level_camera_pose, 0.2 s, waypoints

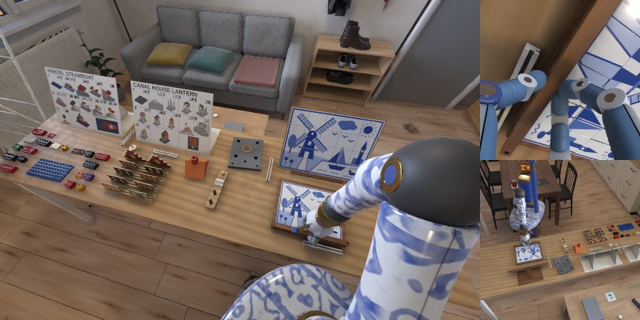R 266 744 219, 2 100 5, 24 -6 97, 10, tips 0 -23 147, 5 4 146, -8 5 147. Base. Head 45 54. Camera 789, 0 81 59, 100 0 0
R566686305502600505524494597010t500500500i500500500m500500500 B500500500 E500500

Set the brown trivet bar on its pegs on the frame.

R566687305502600505524494597000t500505498i497497498m502497499
